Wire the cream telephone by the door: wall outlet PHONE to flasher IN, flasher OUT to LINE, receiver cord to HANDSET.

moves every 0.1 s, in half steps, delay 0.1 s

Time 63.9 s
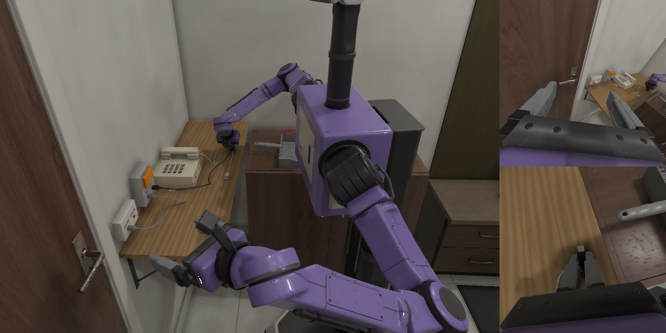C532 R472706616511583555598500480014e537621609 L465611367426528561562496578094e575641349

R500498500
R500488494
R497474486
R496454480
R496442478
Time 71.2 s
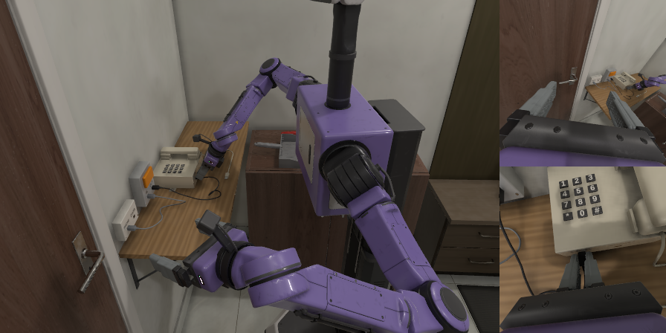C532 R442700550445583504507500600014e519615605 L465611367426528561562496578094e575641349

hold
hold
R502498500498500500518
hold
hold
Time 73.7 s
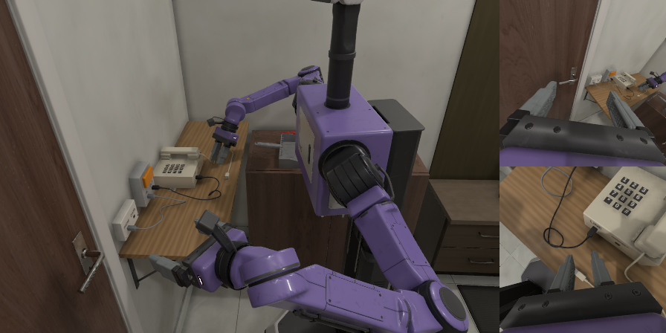C532 R459688557462583460428500569032e557624609 L465611367426528561562496578094e575641349

R522500520500450500500
R524500520500450500500
R524502522500450500500
R524504522500450500500
R522508522500450500500
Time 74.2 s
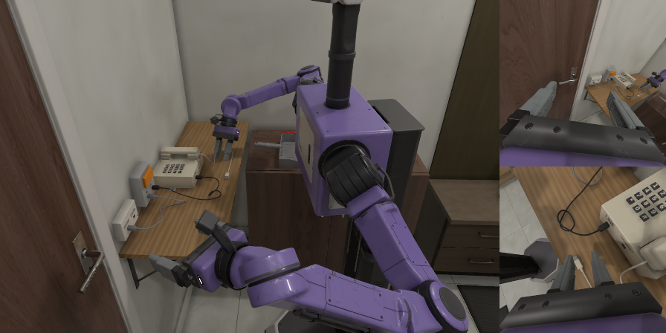C532 R464688561478583449408500540032e556623609 L465611367426528561562496578094e575641349

R522514522500450500500
R520524520500460500500
R516532519500472500500
R511528513
hold
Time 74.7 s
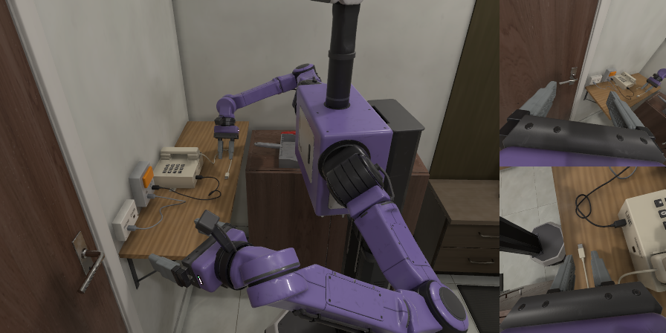C532 R468691566494583445401500511032e551622609 L465611367426528561562496578094e575641349

hold
hold
hold
R499518486
R500536474502500500500
R499554466
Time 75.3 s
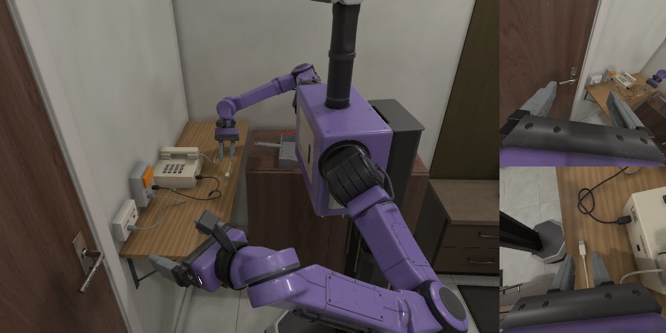C532 R469693566495583445400500508032e550622610 L465611367426528561562496578094e575641349

R499560468
R498556478
R499544488
R500528496
hold
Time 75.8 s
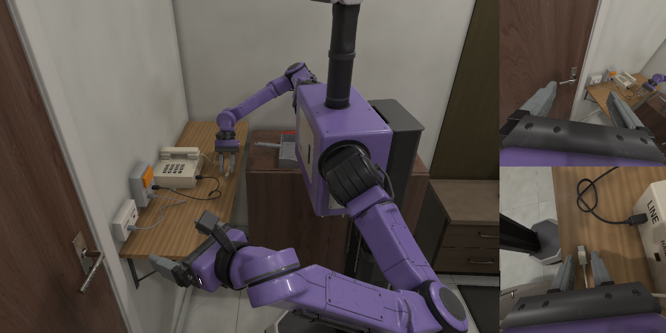C532 R469704561496584445400500508032e544621610 L465611367426528561562496578094e575641349

hold
hold
hold
R500500500500500500468
hold
hold
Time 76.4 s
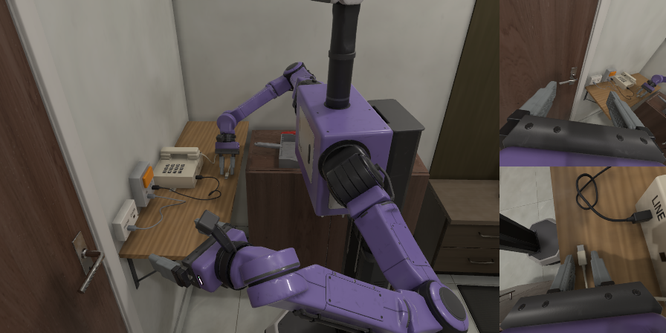C532 R469706561495584445400500508021e543621610 L465611367426528561562496578094e575641349

hold
R500494504
R501482510
R501464518
R504446522
R504446520
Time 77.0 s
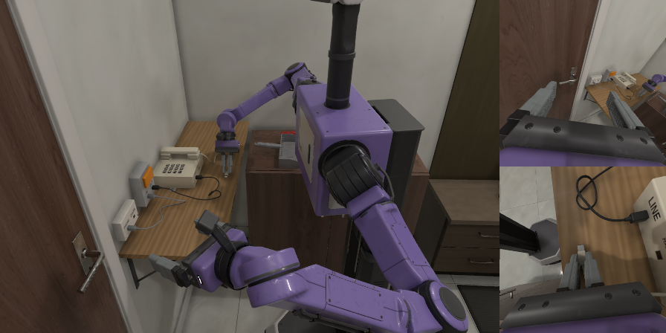C532 R469704562495584445400500508014e545621610 L465611367426528561562496578094e575641349

R503462514
hold
R498494502
hold
hold
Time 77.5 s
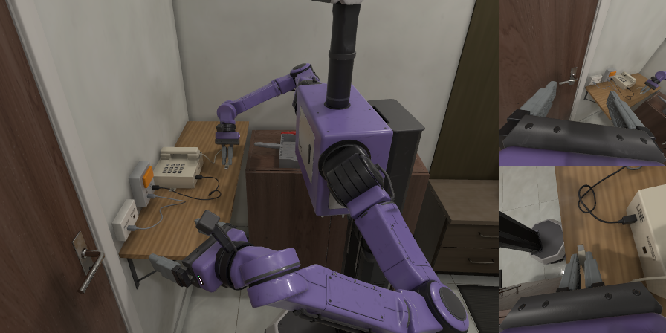C532 R469697565495584445400500508014e549622610 L465611367426528561562496578094e575641349

R498496500500516500500
R494492500500530500500e526502498
R490490499500544500500
R486492499500548500500
R484494497500550502500
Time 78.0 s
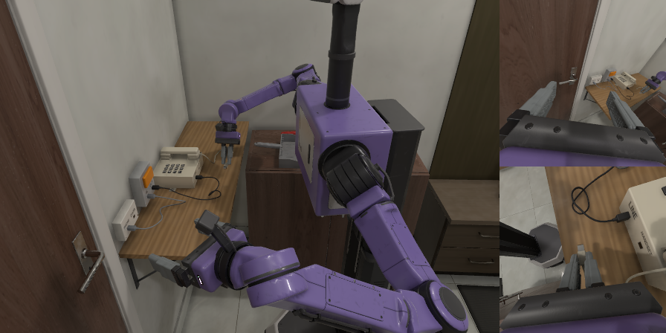C532 R468696565489584446402500521014e552622609 L465611367426528561562496578094e575641349

R482496499500550502500
R482498499500550500500
R482500499500550500500
R482500499500550500500
R482502501500550502500
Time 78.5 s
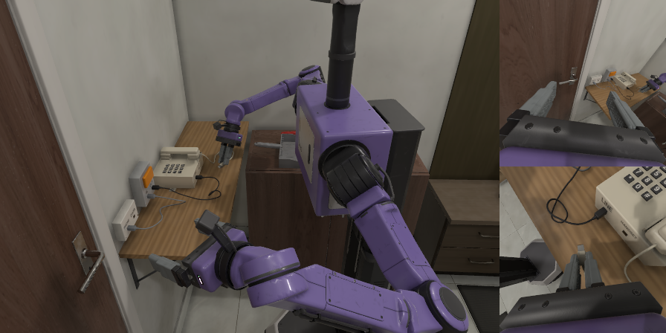C532 R465695565471584454415500553014e558624608 L465611367426528561562496578094e575641349

R482502501500550500500
R484502501500550500500
R484502501500550500500
R484504503500550500500
R486504503500550502500
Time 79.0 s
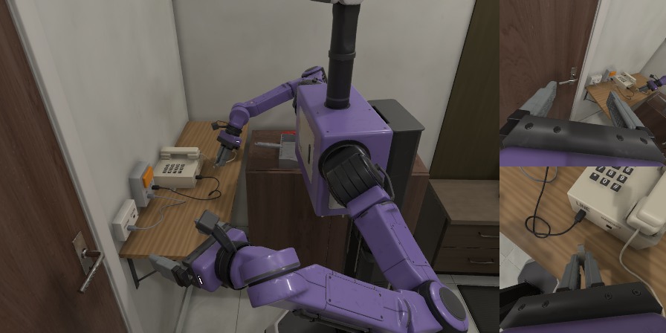C532 R461696565457584466438500579014e561625608 L465611367426528561562496578094e575641349

R486504503500550502500
R486504503500550502500
R486504503500550500500
R486504503500550500500
R486504503500550500500e468498507
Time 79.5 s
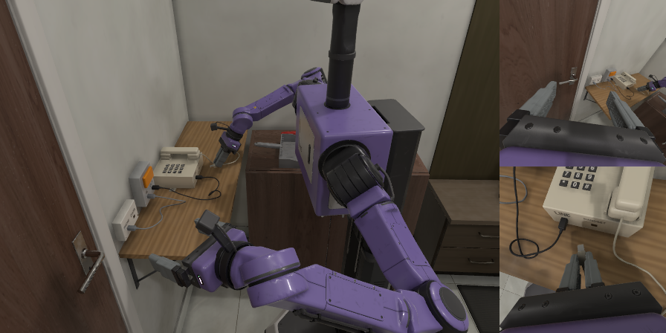C532 R458697565448584483469500595014e560626608 L465611367426528561562496578094e575641349

R488506505500550500500
R488508505500548500500
R480512504500538502500
R474518502500526502500
R478518500500514500500
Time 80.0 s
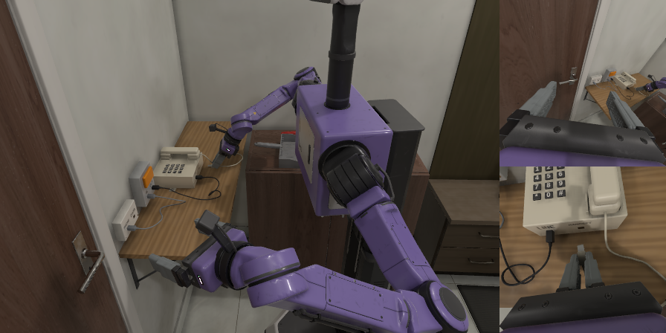C532 R456698566445584501501500600014e553625609 L465611367426528561562496578094e575641349

hold
hold
R500500500
hold
hold
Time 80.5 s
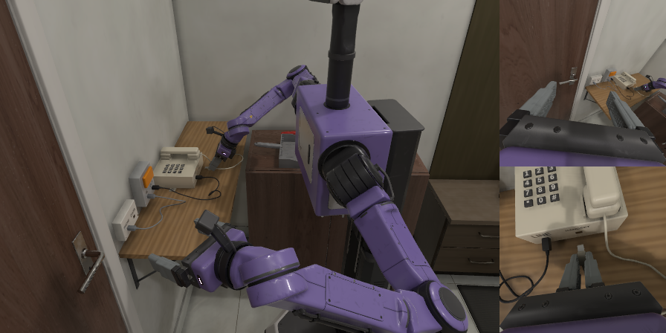C532 R453700566445584504507500600014e546624609 L465611367426528561562496578094e575641349

R488500501500502500500
R478500504
R472500504
R472500502
R476500502
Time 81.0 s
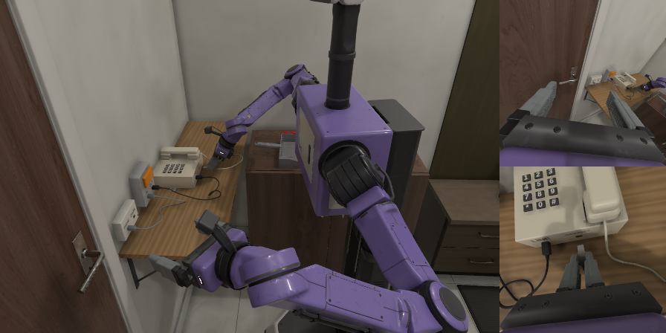C532 R450700567445584505508500600014e543623610 L465611367426528561562496578094e575641349

R480498502
R484498501500500502500
R486498501
R486500501
R488500501
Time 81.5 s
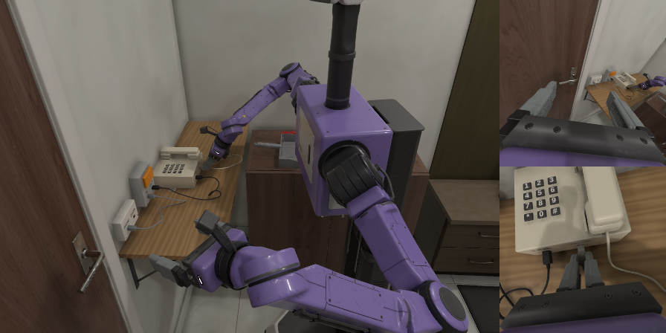C532 R446700567445583505508500600014e539621609 L465611367426528561562496578094e575641349

R488498501
hold
hold
hold
hold
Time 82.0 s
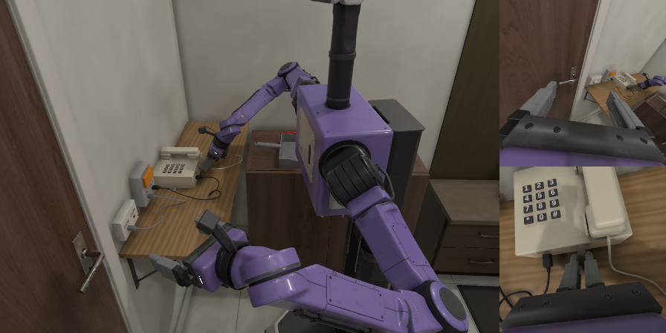C532 R445700567445584505508500600014e537620609 L465611367426528561562496578094e575641349

hold
R490498501
R480498502
R474498502
R470498502
R470500504
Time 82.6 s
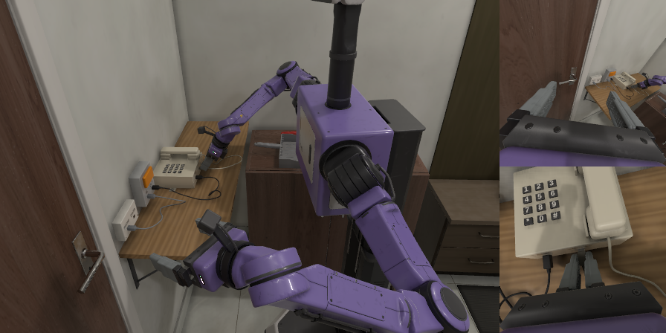C532 R444700567446584505508500600014e535619609 L466611367426528561562496578094e575641349

R480500504
R490498503
R498498500 L494502500
R502498500
R506498502 L496500500
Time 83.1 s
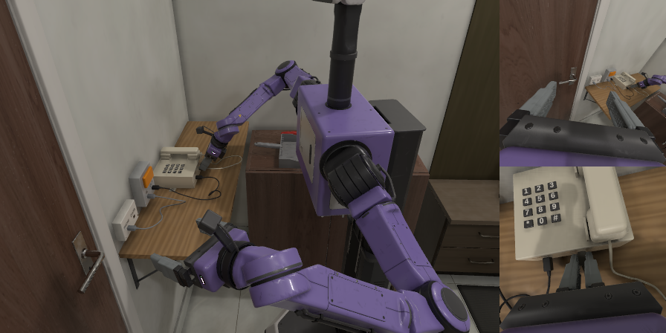C532 R443700567446584505508500600014e534619609 L465611367426528561562496578094e575641349

hold
hold
R504498500
hold
hold
R502498500
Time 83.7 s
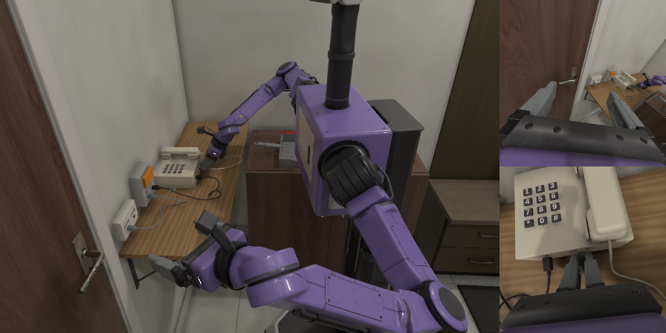C532 R443701567445583504508500600014e536620609 L465611367426528561562496578094e575641349

hold
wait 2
R502498502500500500518
hold
R502500500 L504500500
hold
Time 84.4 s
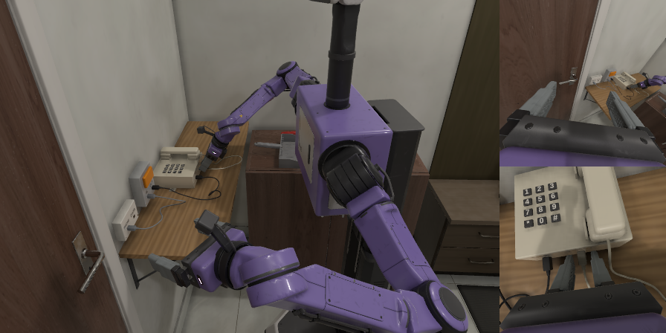C532 R444700567445583504508500600032e536620609 L465611367426528561562496578094e575641349

R506492498
R522468500
R538438503
R549410514
R550390526
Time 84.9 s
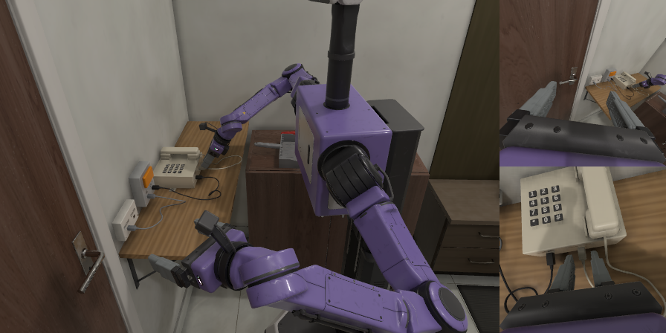C532 R447695567445583504508500600032e542622610 L465611367426528561562496578094e575641349

R541382541
R532386552
R523398554
R514418549
R509448533
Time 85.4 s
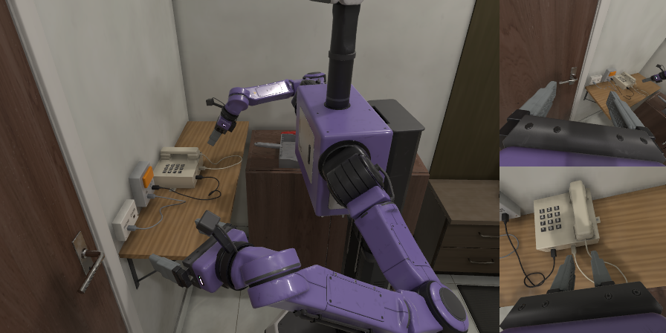C532 R454673576445583504508500600032e561629607 L465611366426528561562496578094e575641349

hold
hold
hold
hold
hold
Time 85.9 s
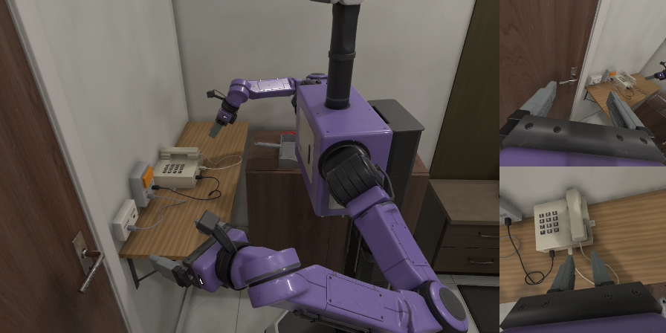C532 R455668579445583504508500600032e564630606 L465611366426528561562496578094e575641349

hold
hold
hold
hold
hold
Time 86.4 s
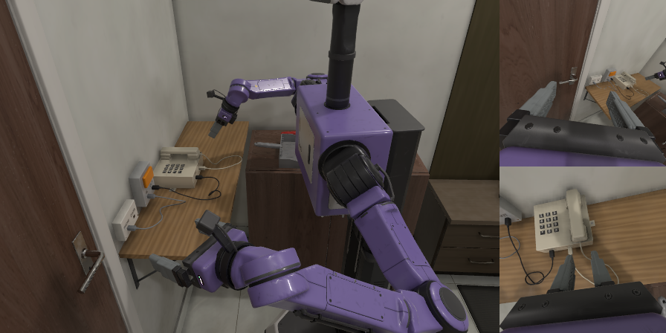C532 R455668579445583504508500600032e563630606 L465611367426528561562496578094e575641349

done
